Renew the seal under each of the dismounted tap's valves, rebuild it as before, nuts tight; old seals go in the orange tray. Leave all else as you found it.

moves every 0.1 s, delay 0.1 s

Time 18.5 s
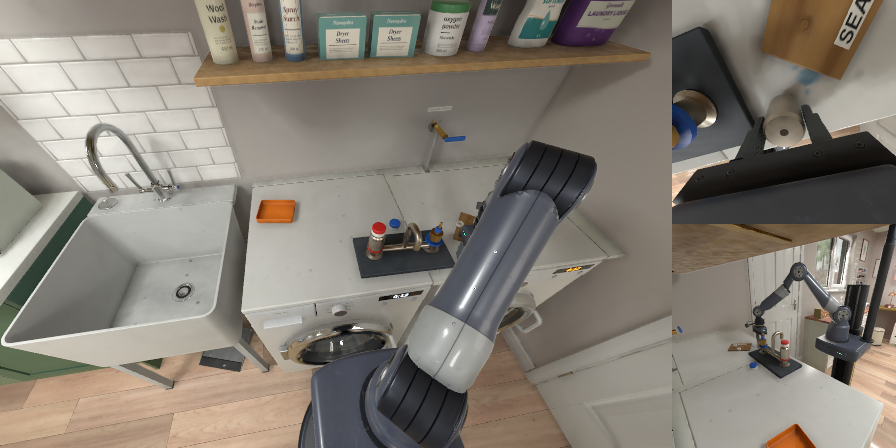C548 R609673366500600500599500513055e573555317

hold
R500497499
R499487499
R499475499500501500500
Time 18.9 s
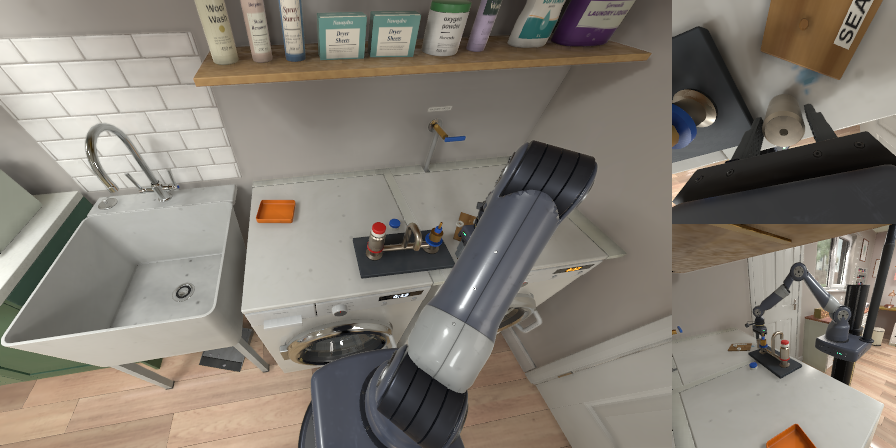C548 R609673366500600500599500513058e572555317

R497465500500508500500
R495462501500518500500
R491468502500532500500
R489476502500543500496
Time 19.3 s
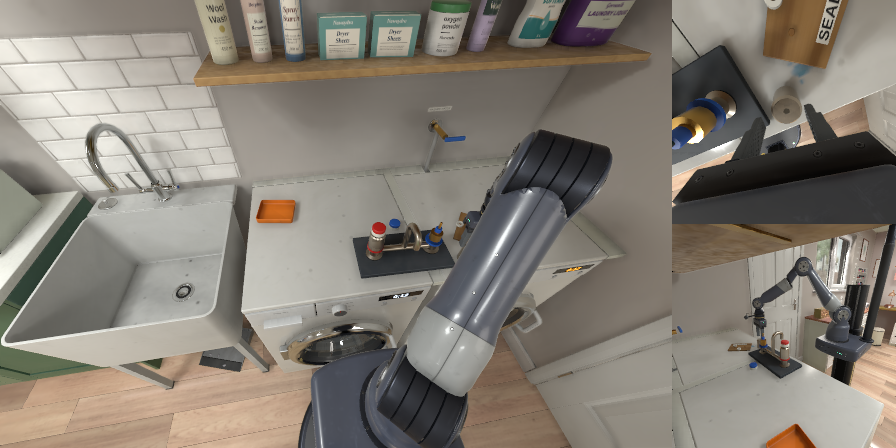C548 R608658366500600500600500493058e568549312

R487483503500549500500
R487486503500550500500
R487487503500550500500
R487487503500550501500
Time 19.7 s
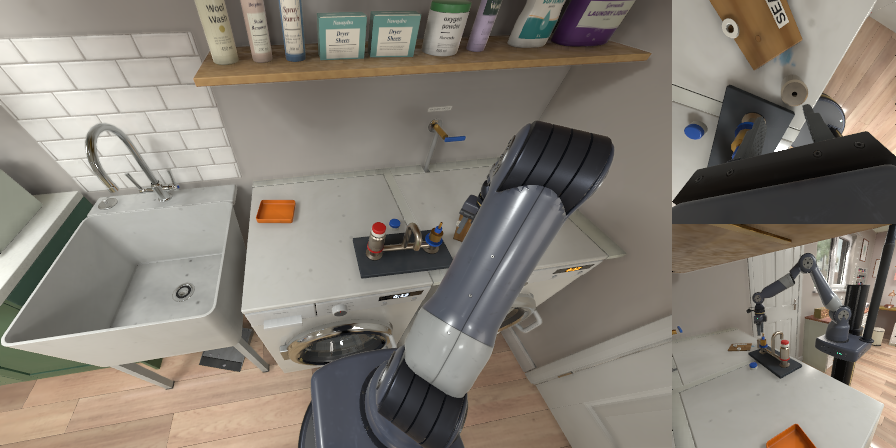C548 R602651368501600500570500429054e564545310

R486488503500551501500
R486488503500550500500
R486488503500550500500
R486489503500551500500
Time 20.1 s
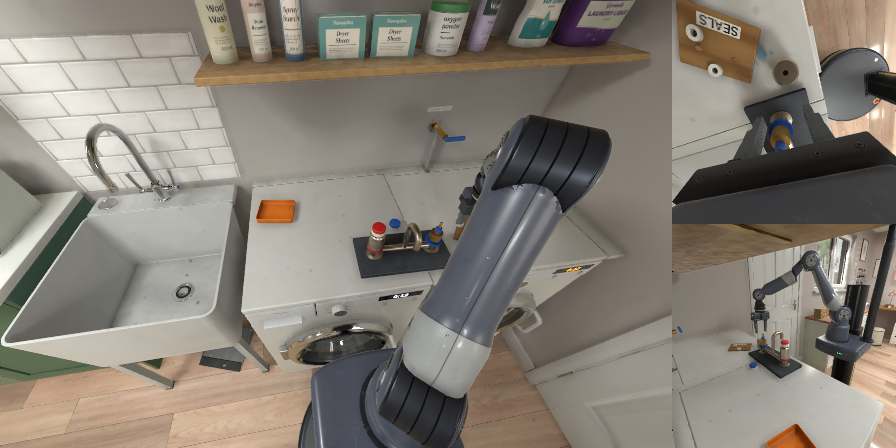C548 R596646369500600500502500400054e560542308

R486490504500550500500
R485490504500550500500
R485491504500550500500
R484492504501550500500
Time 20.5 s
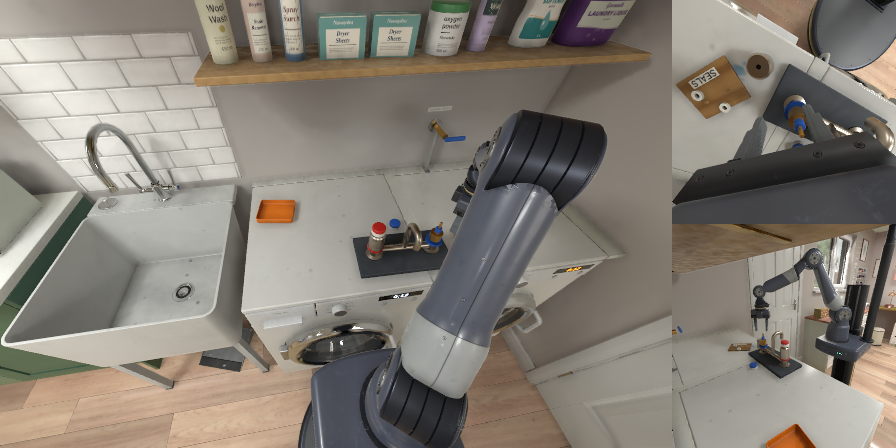C548 R590642371500600500433499426054e556540307

R484493503500550500500
R484494503500549500500
R485497504500544500500
R488500503500536500500
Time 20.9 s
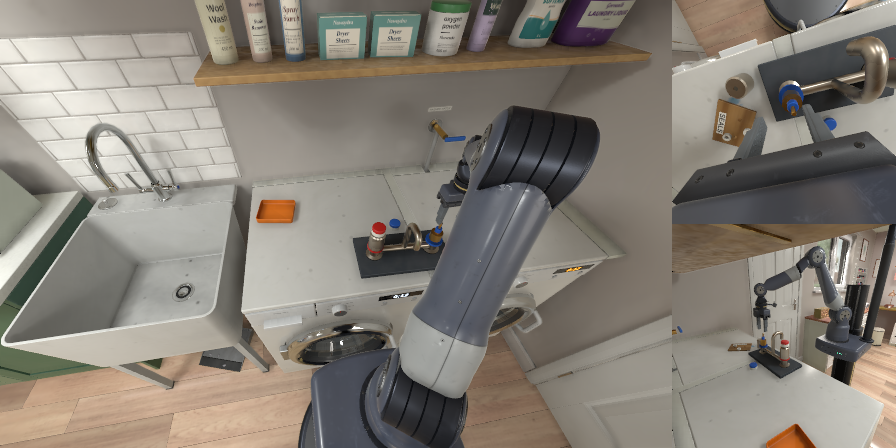C548 R583639373500600500400500490054e553538306

R492503501500523500500
R497505500500511500500
R499503500
hold
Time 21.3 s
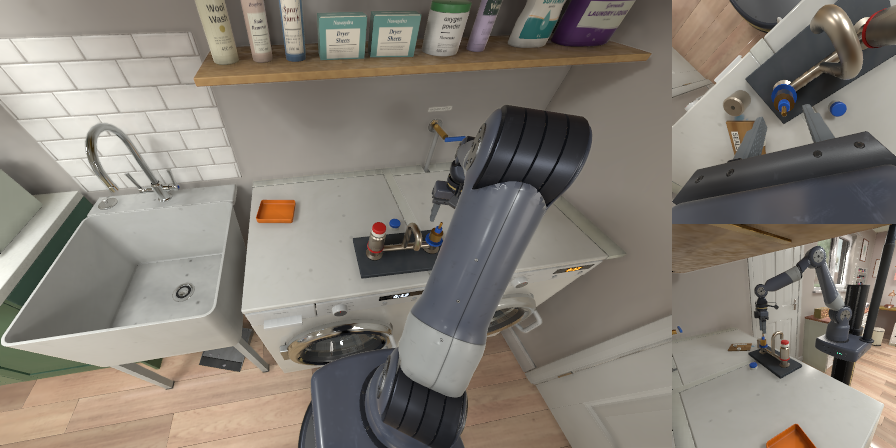C548 R581641374500600500402500520054e551538307

hold
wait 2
R500508499
R500518499
R500524499
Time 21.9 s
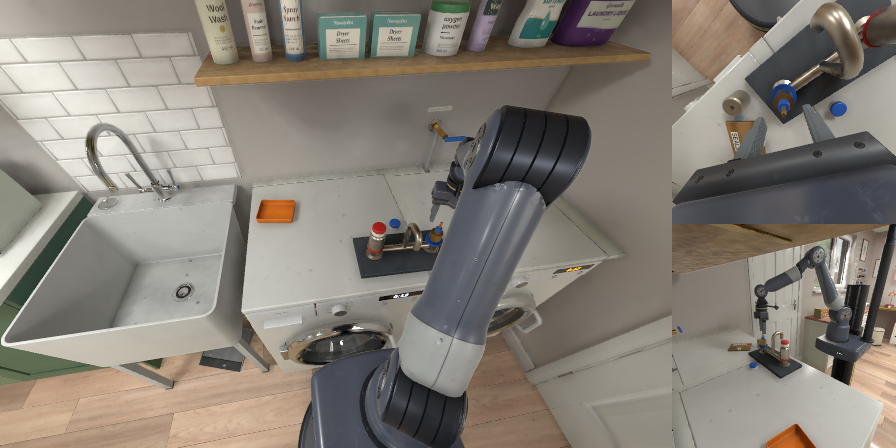C548 R581642374500600500402500520054e552539308

R500526500
R500525500
R500524499
R500519499
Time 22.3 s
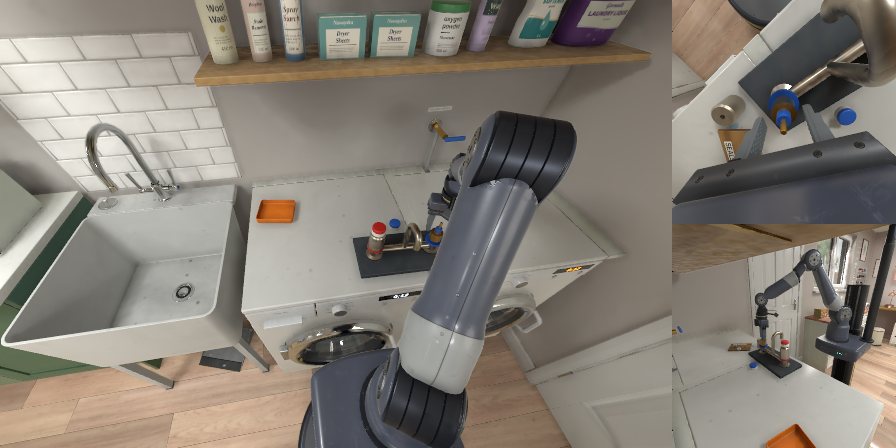C548 R581653374500600500402500520054e554543312

R500512499
hold
hold
R500499500500500500472
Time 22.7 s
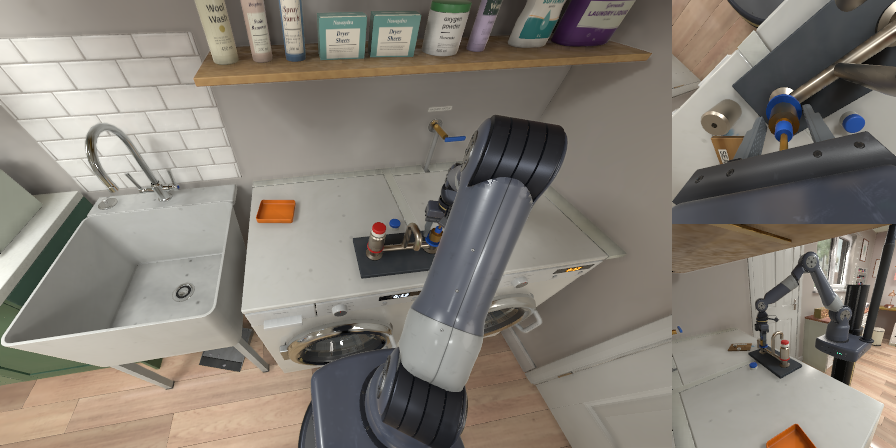C548 R581659374500600500402500519054e555545315

hold
hold
hold
hold
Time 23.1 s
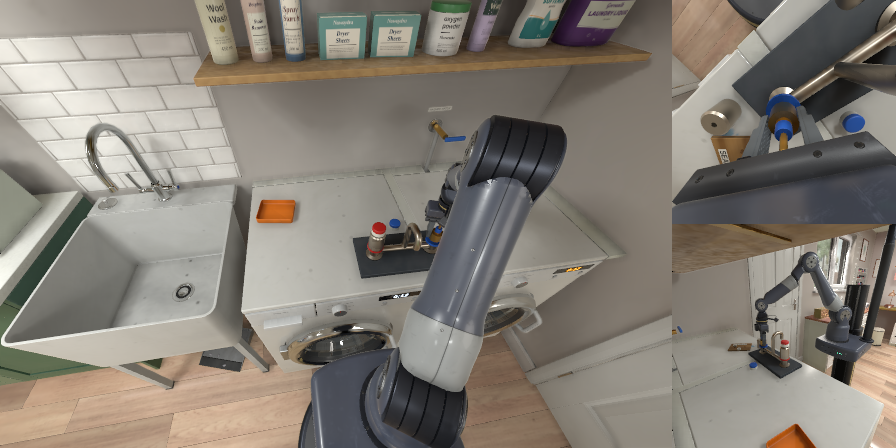C548 R581659374500600500402500519037e555545315

hold
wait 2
R500499499500477500500
R500499499500454500500
R500499499500446500500
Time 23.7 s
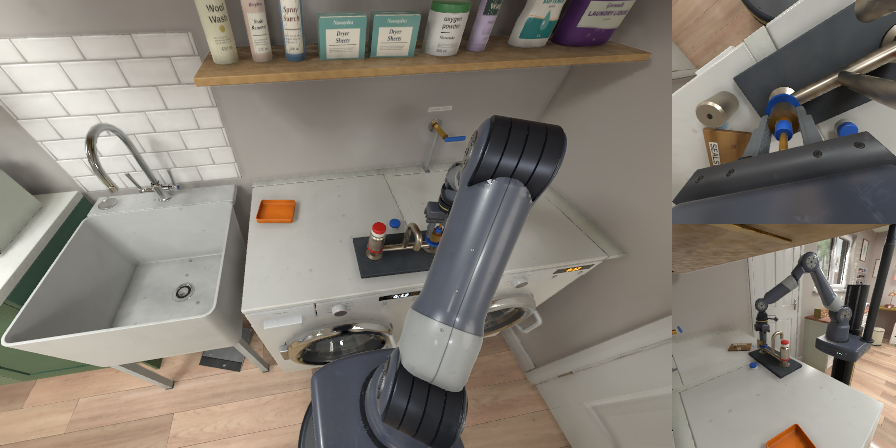C548 R581659374500600500400500496037e555545315

R500499499500444500500
R500499499500444500500
R501499499500444500500
R501499499500444500500
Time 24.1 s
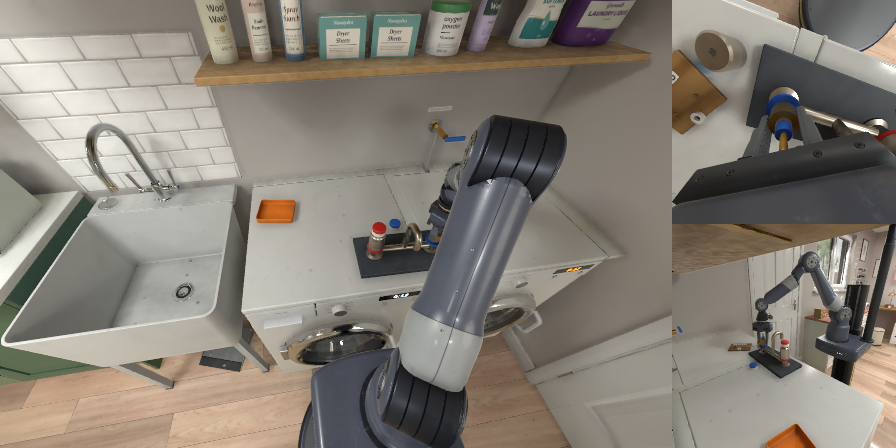C548 R580659374500600500435500424037e555545315

R501499499500444500500
R501499500500444500500
R501499500500444500500
R501499500500445500500
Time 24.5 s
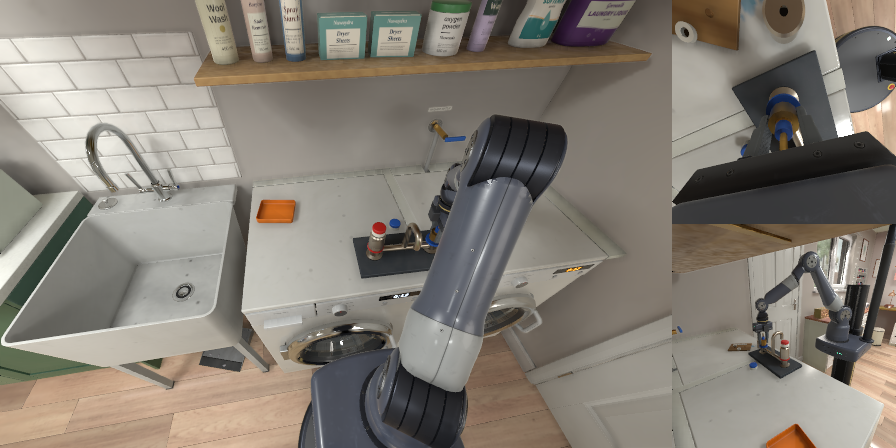C548 R580659374500600500514500401037e555545315

R501499500500445500500
R501499500500444500500
R501499501500445500500
R501499501500444500500
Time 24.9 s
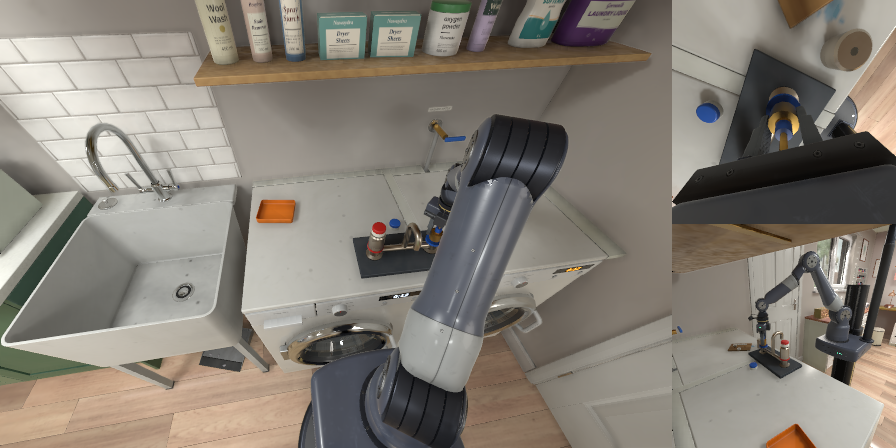C548 R580659374500600500583500444037e555544315

R501499501500444500500
R501499501500444500500
R500499501500444500500
R500499501500445500500
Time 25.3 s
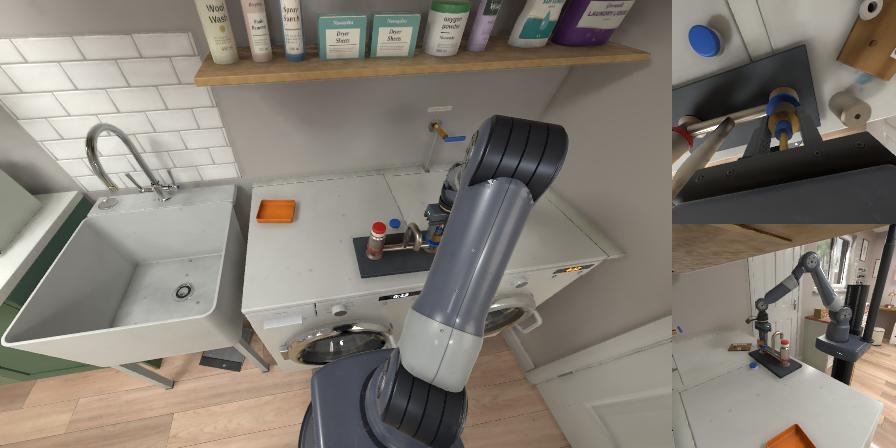C548 R581659374500600500597500524037e555545315

R500499501500445500500
R500499501500445500500
R499499501500444500500
R499499501500444500500
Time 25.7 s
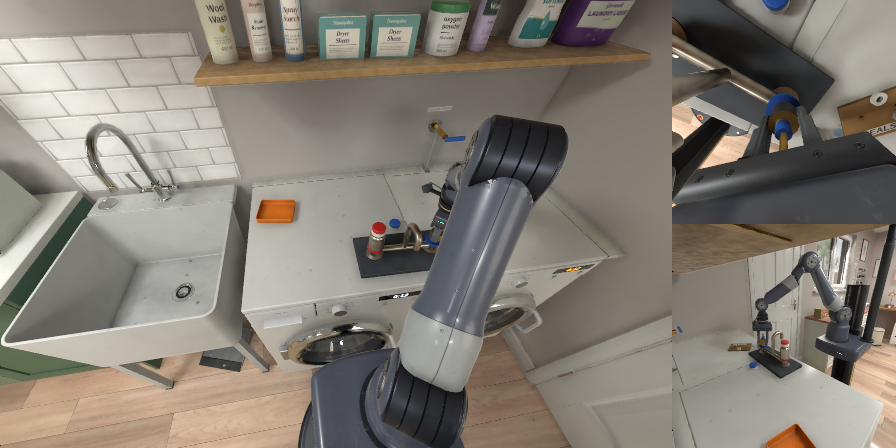C548 R581659374500600500548500588037e555545315

R499499500500444500500
R499499500500444500500
R499499500500444500500
R499499500500445500500
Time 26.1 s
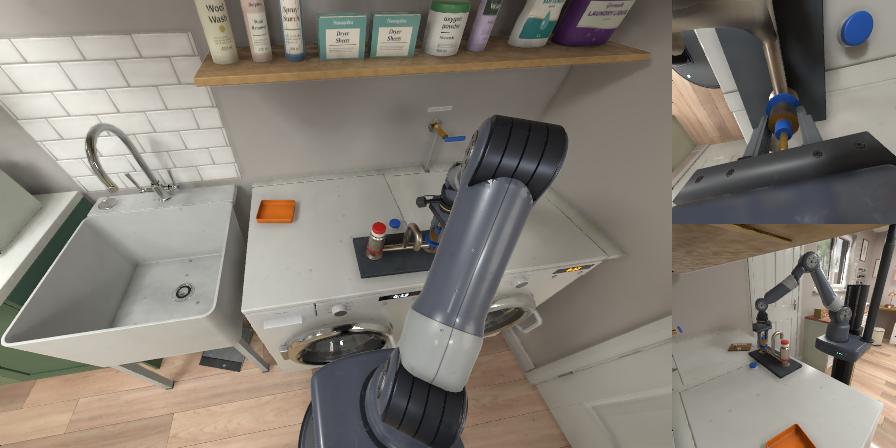C548 R581658374500600500466500594037e555545315

R499499500500448500500
R499499499500467500500
hold
hold
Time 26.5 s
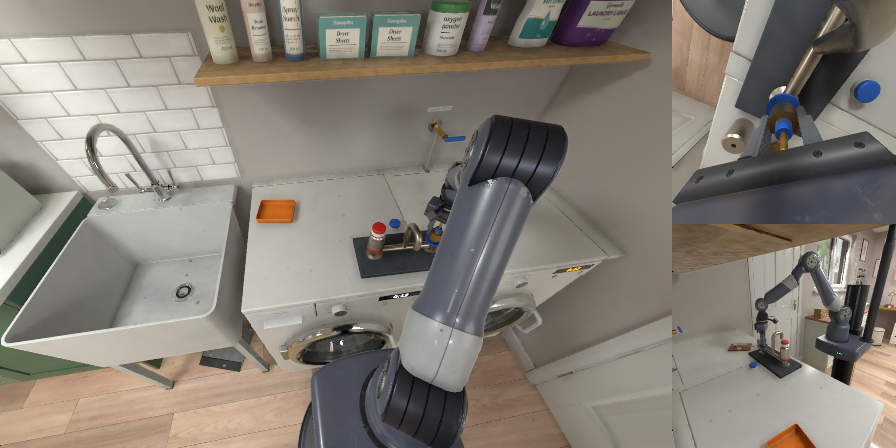C548 R581658374500600500419500558037e555545315

R499499499500500500500
hold
R499499499500500500512
hold
hold
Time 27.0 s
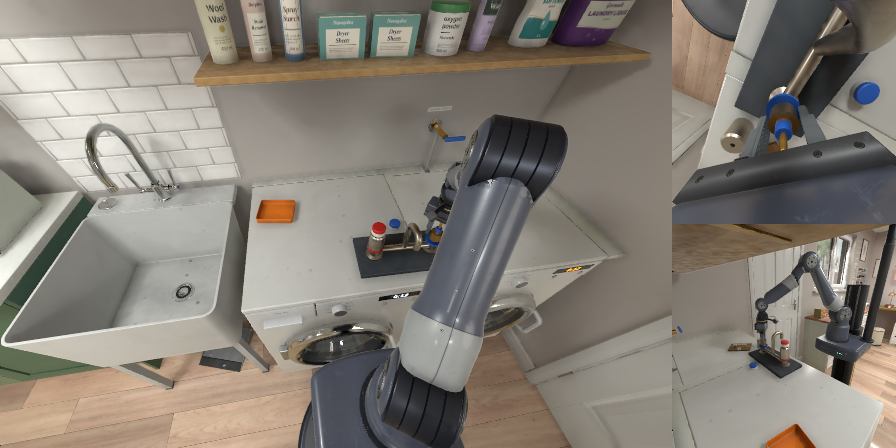C548 R580658374500600500418500558047e555545315

hold
R501500499500505500500
R500500499500524500500
R500500500500545500500
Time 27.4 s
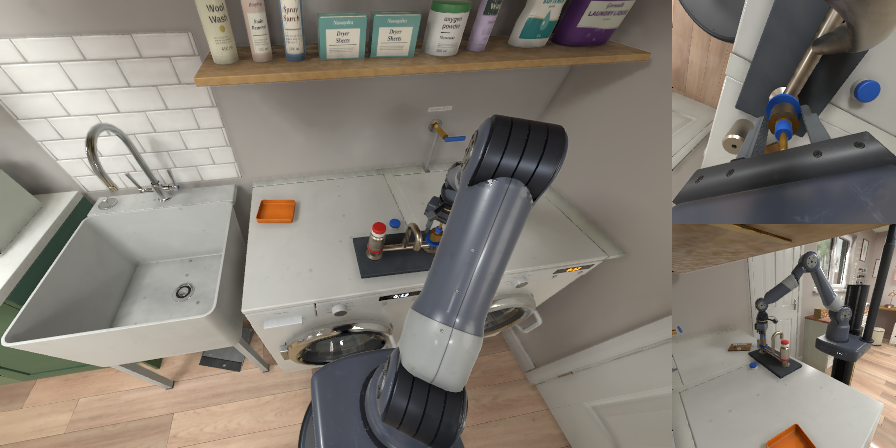C548 R581658374500600500423500564049e555545315

R500499500500555500500
R500499499500557500500
R500499499500557500500
R500500499500557500500
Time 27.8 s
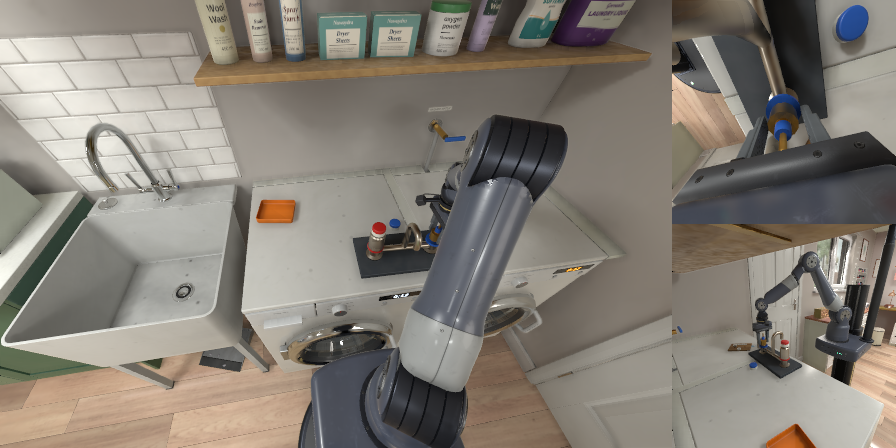C548 R581658374500600500493500600049e555545315

R500500499500558500500
R500499499500557500500
R500499500500556500500
R500499500500556500500
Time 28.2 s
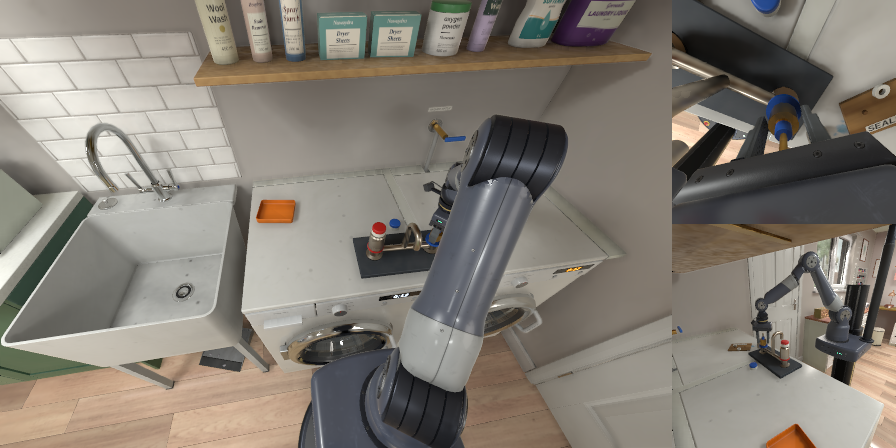C548 R581658374500600500571500571049e555545315

R500500499500558500500
R500500499500558500500
R500499499500557500500
R500499499500557500500
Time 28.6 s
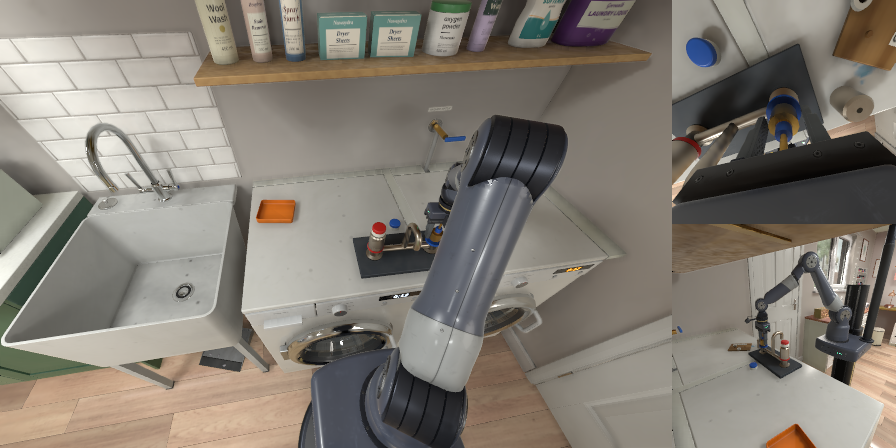C548 R581658374500600500600500492049e555545315

R499499499500557500500
R499500499500557500500
R500500500500557500500
R500500500500557500500
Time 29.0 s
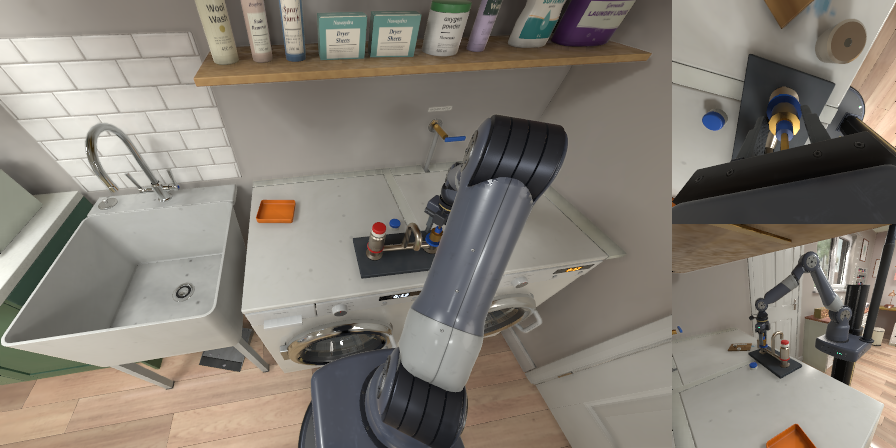C548 R580658374500600500560500420049e555545315

R500499499500557500500
R500499499500557500500
R500499499500557500500
R500499499500553500477
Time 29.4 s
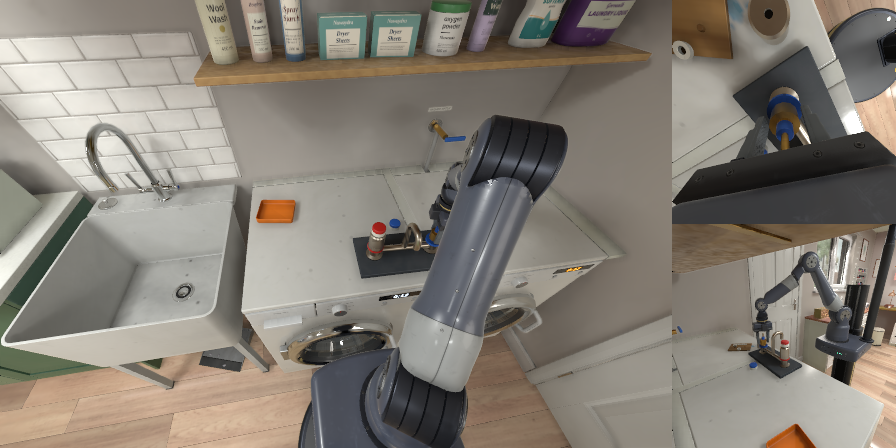C548 R581658374500600500478500402049e555545315

R500499499500533499500
R500500499500512499500
hold
R500500500501496500500
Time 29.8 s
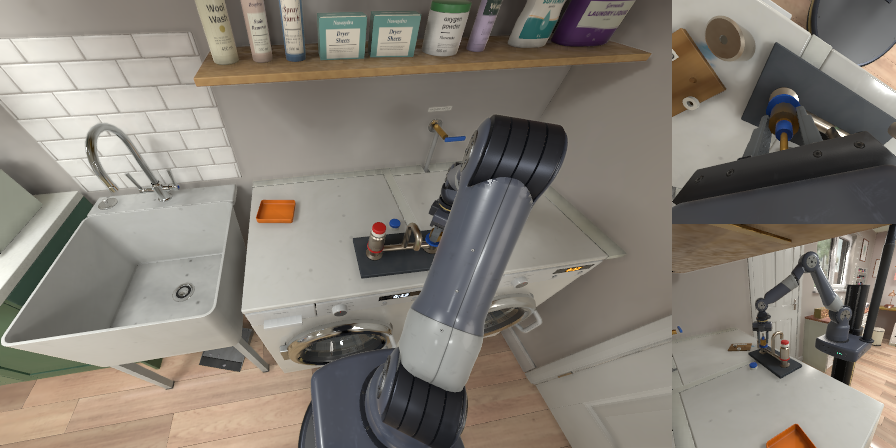C548 R581658374500600499441500419037e555545315

R500500500501476500500
R500500500500455500500
R500500500500445500500
R500500500500443500500
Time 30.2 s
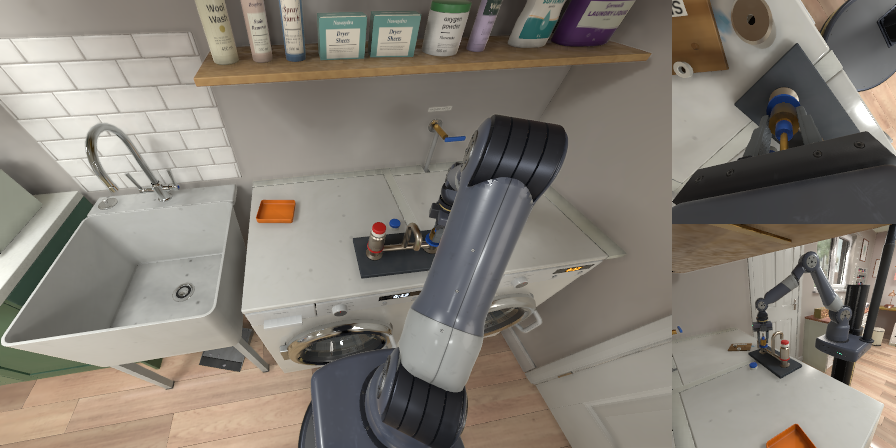C548 R581658374500600500483500402037e555545315

R500500500500443500500
R500500500500443500500
R500500500500443500500
R500500500500443500500
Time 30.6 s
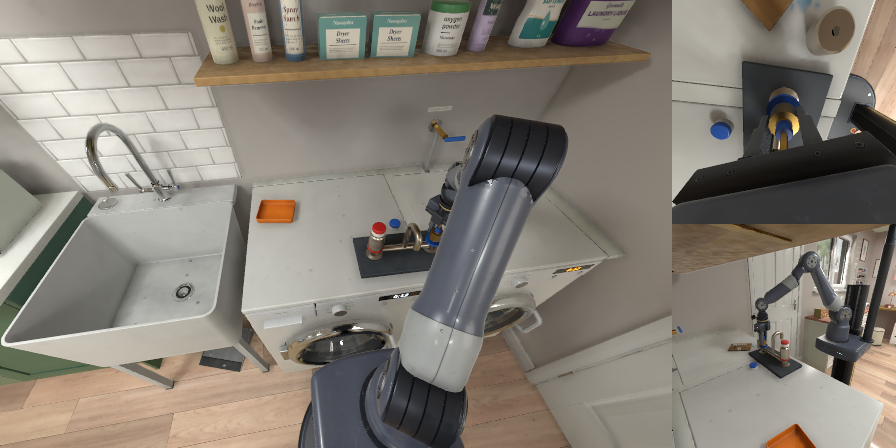C548 R581658374500600500563500422037e555545315

R500500500500443500500
R500500500500443500500
R500500500500442500500
R500500500500443500500
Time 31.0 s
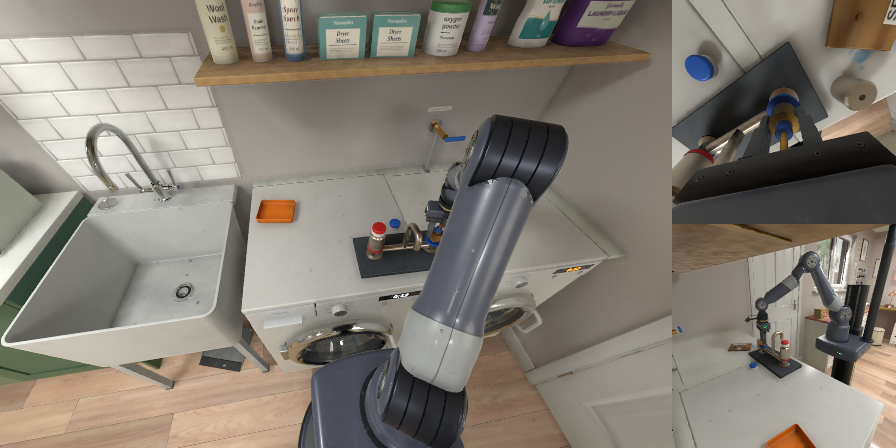C548 R581658374500600500600500497037e555545315

R500500500500443500500
R500500500500443500500
R500500500500443500500
R500500500500443500500
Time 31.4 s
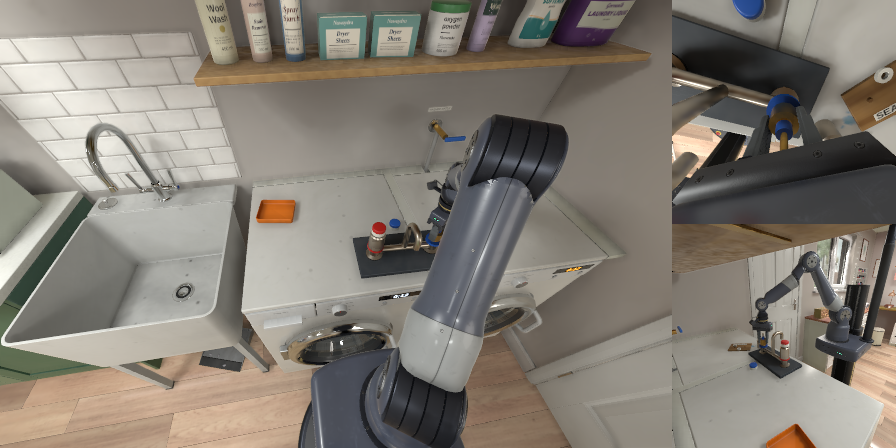C548 R581658374500600500567500574037e555544315

R500500500500443500500
R500500500500443500500
R500500500500443500500
R500500500500443500500
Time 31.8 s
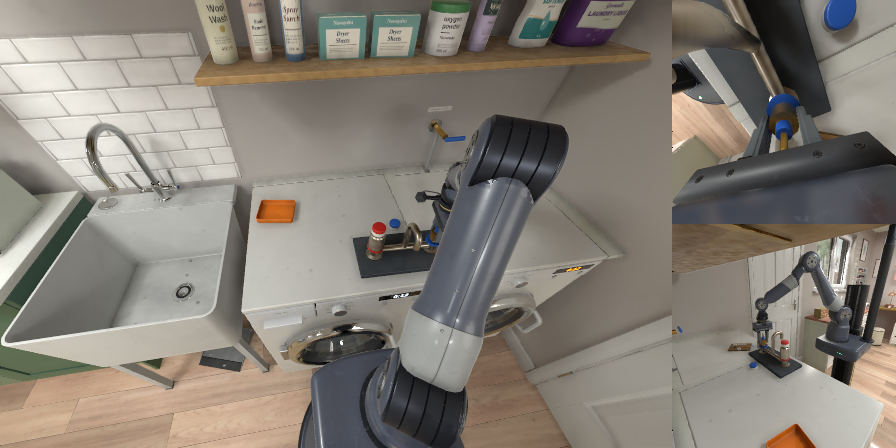C548 R580658374500600500488500599037e555544315

R500500500500444500500
R500500500500447500500
R500500500500466500500
hold
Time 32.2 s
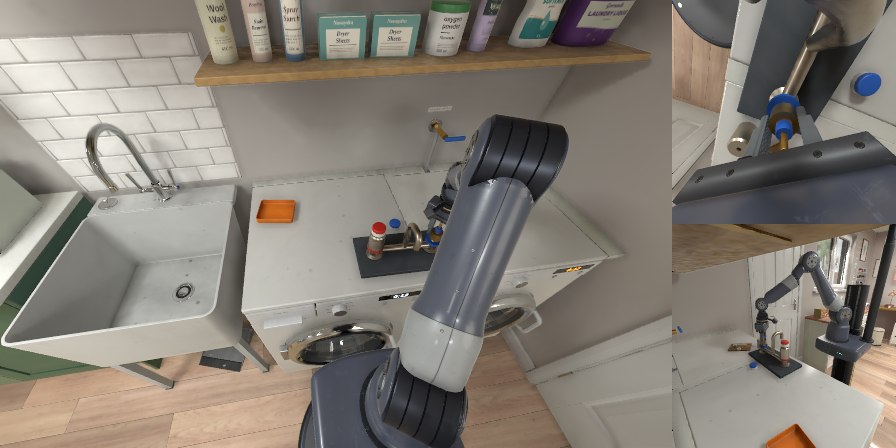C548 R580658374500600500421500562037e555545315

hold
hold
R500500500500500500513
hold
hold
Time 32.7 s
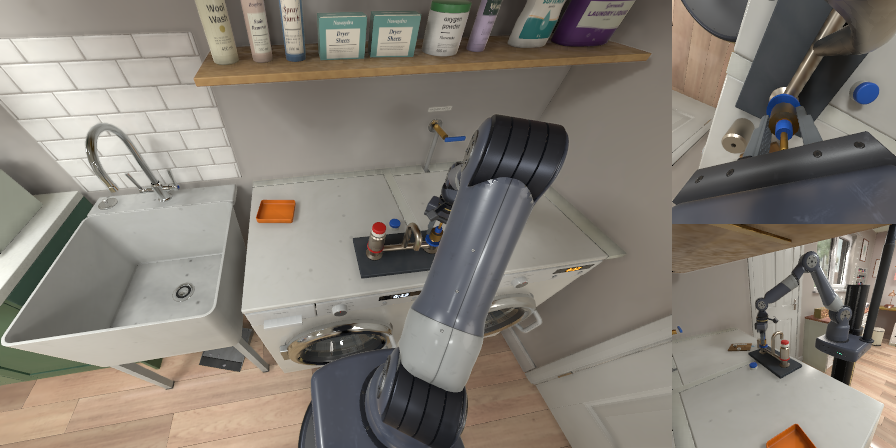C548 R581658374500600500419500558038e555544315

hold
R500499499500514500500
R500499499500537500500
R500499499500553500500
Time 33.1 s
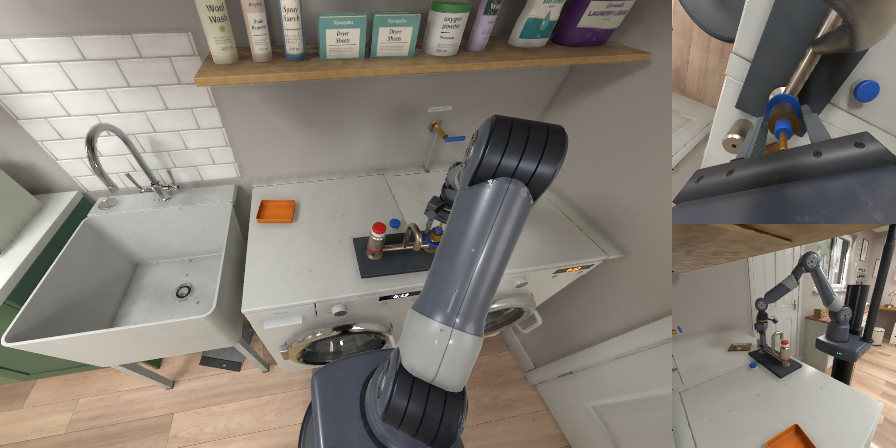C548 R580658374500600500423500564050e555545315

R500500499500559500500
R500500499500559500500
R500500499500559500500
R500499500500558500500
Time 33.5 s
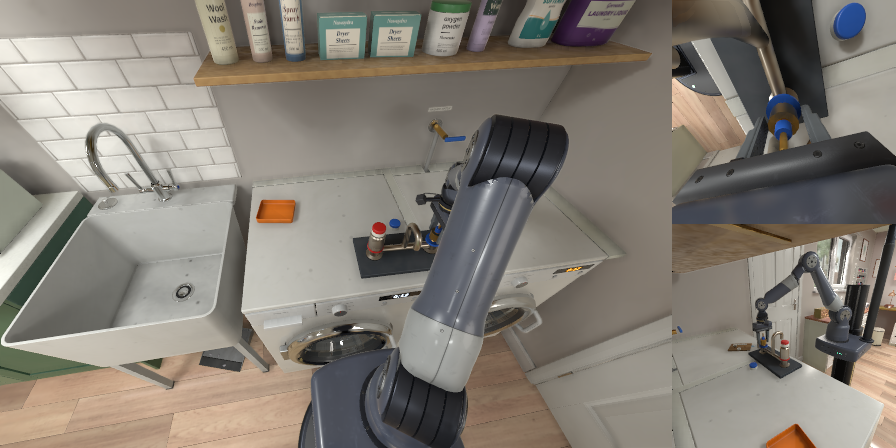C548 R581658374500600500497500600050e555545315

R500499500500559500500
R500499499500559500500
R500500499500559500500
R500500499500559500500
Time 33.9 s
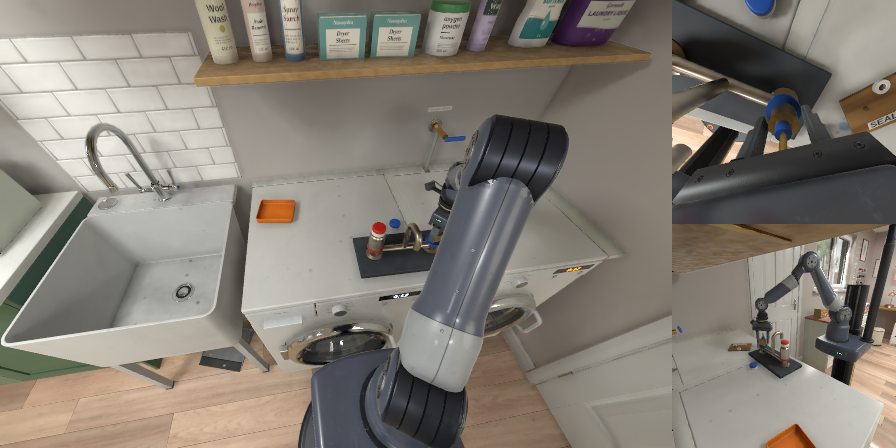C548 R581658374500600500575500566050e555544314

R500500500500559500500
R500499500500559500500
R500499499500558500500
R499499499500558500500
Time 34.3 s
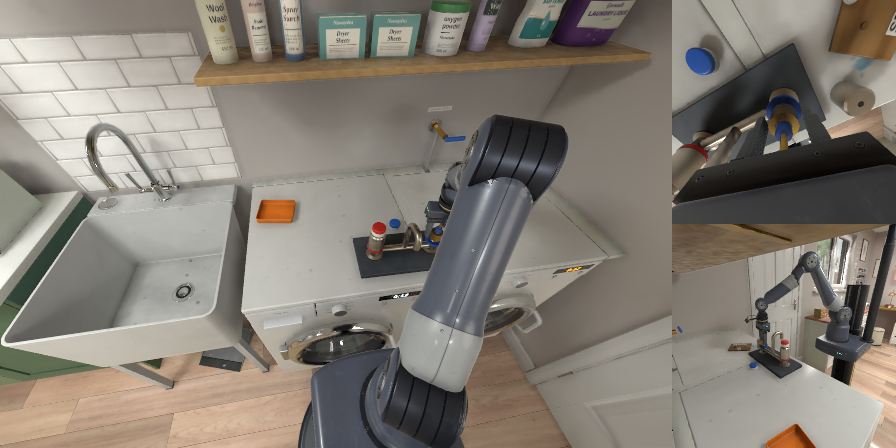C548 R581658374500600500599500483050e555545315

R499499499500559500500
R500500499500559500500
R500500499500559500500
R500499499500559500500
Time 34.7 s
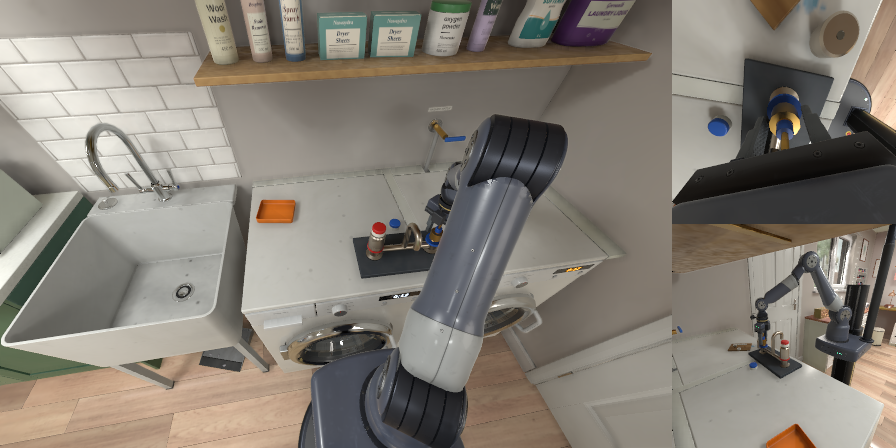C548 R581658374500600500550500413050e555545315

R500499500501559500500
R500499500501560500500
R500500499500559500500
R500500499500559500500
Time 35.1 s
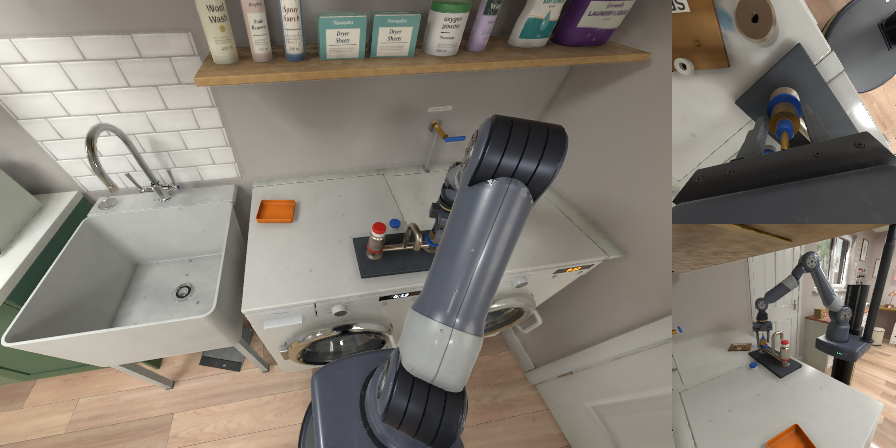C548 R581658374500600500464500407050e555544315

R500500499500558500500
R500499499500559500500
R500499499500559500500
R500499500500545500477
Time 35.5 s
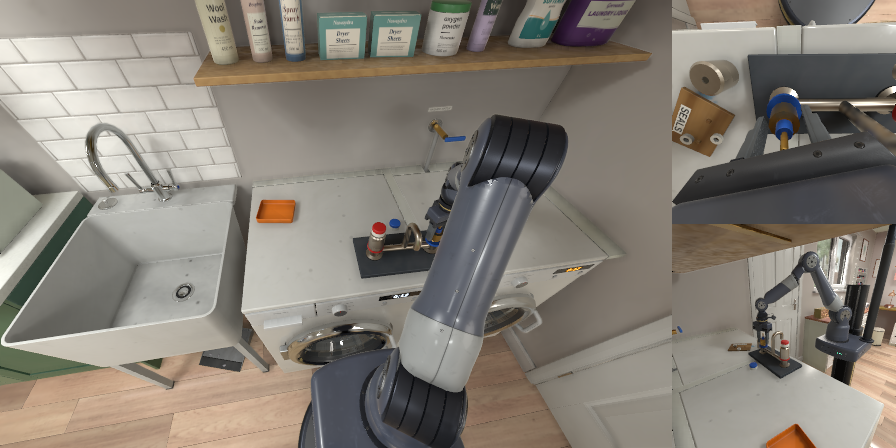C548 R581658374500600500405500469050e555545315

R500499500500522500500
R500500499500506500500
hold
hold
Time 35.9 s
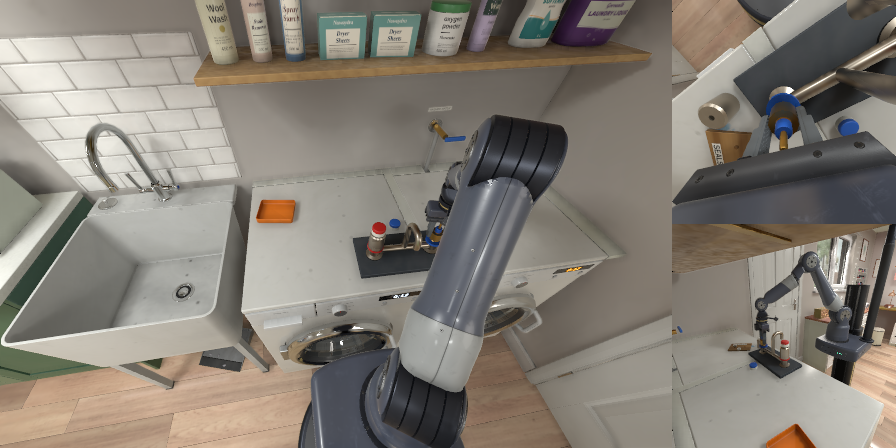C548 R581658374500600500401500510037e555545315

hold
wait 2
R500500499500476500500
R500499499500452500500
R500499499500442500500
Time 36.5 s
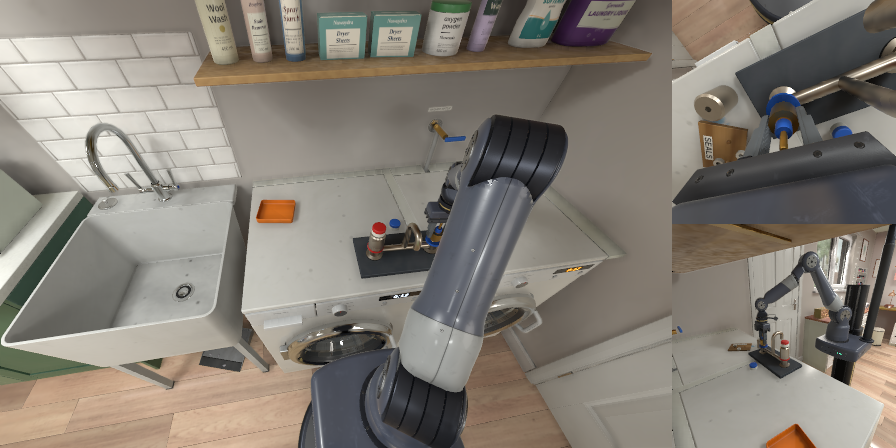C548 R581658374500600500401500486037e555545315

R500499499500442500500
R501499499500443500500
R501499499500442500500
R501499499500442500500
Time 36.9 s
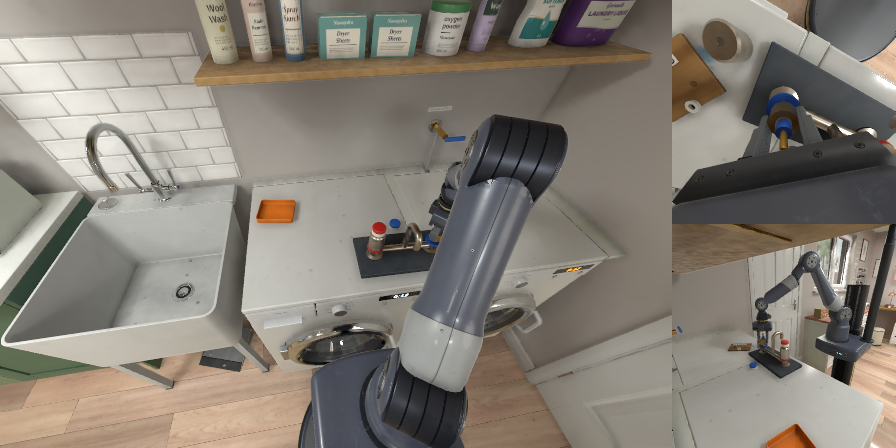C548 R580658374500600500446500416037e555545315

R501499499500442500500
R501498500500444500500
R501498500500443500500
R501498500500442500500
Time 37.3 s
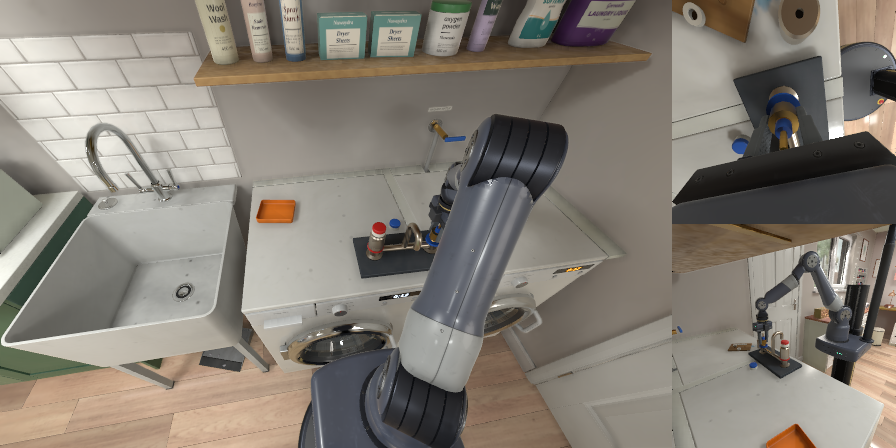C548 R580658374500600500529500404037e554544314

R501498501500442500500
R501498501500442500500
R501498501500444500500
R501498501500443500500
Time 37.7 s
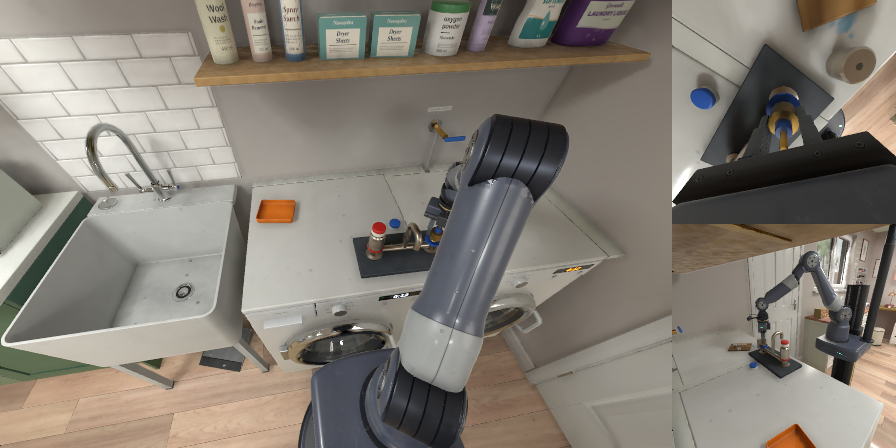C548 R580658374500600500592500460037e554544314

R501497501500442500500
R500497501500443500500
R500497501500443500500
R500497501500442500500
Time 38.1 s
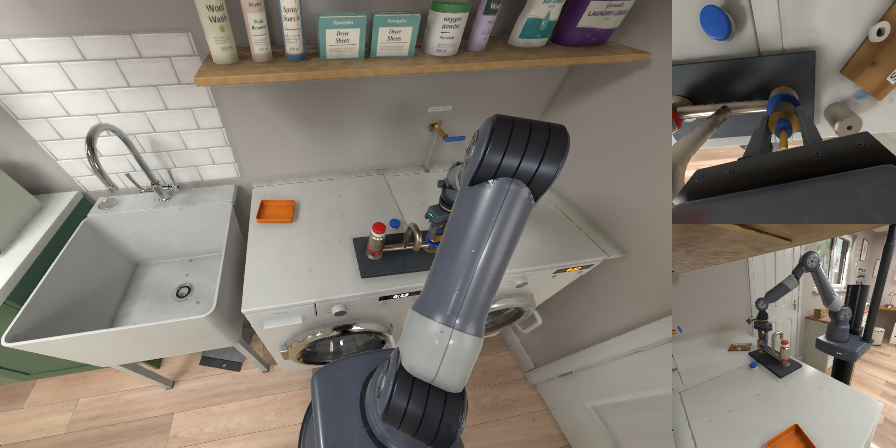C548 R581658373500600500590500544037e554544314

R500497501500443500500
R499497501500443500500
R499497501500442500500
R499496500500442500500
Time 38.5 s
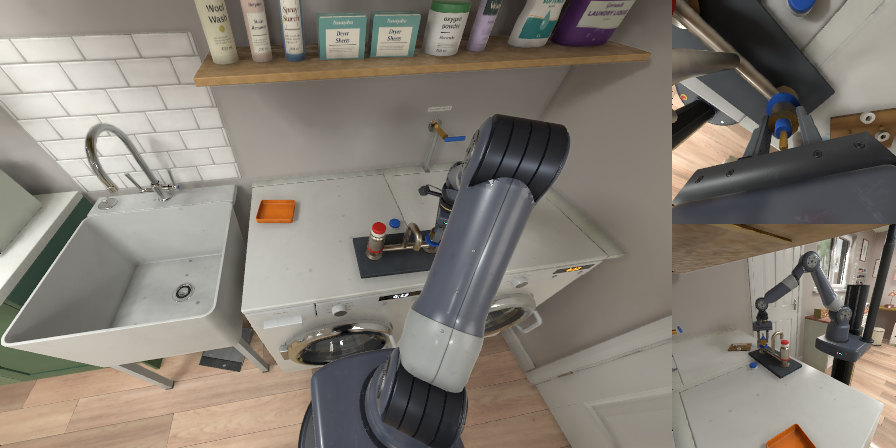C548 R581658374500600500525500597037e554544314

R499496500500443500500
R499496500500442500500
R499496500500446500500
R499496499500466500500
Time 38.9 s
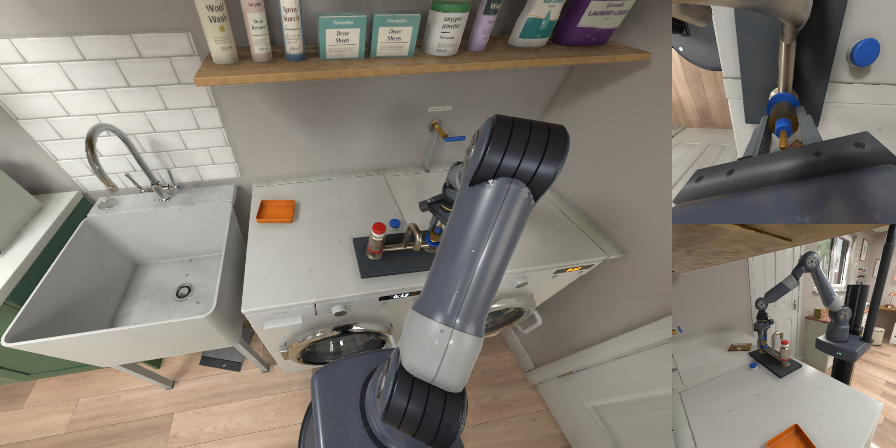C548 R581658374500600500443500582037e554544314

R499496499500488500500
hold
hold
R500499499500500500500
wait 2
